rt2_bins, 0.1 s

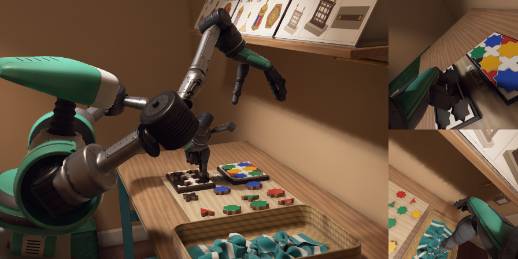R 585 -76 388, 0 0 -100, 100 0 0, 96, tips 15 -12 123, 21 106 124, 4 106 125, -13 107 122, -28 104 102. L 535 405 55, 0 0 -100, 4 -100 0, 5, tips 15 -32 124, 16 -59 125, 7 -45 63, -10 -43 56, -22 -42 50. Base. Camera 148 -1398 636, 19 95 -23, 98 -21 -6

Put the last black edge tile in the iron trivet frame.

0 128 128 128 128 128 128 0 128 128 128 128 128 128 128 128 128 128 128 128 128 128 128 128 128 126 128 128 128 255 128 128 128 128 128 128 128 128 128 128 128 128 128 128 128 128 128 128
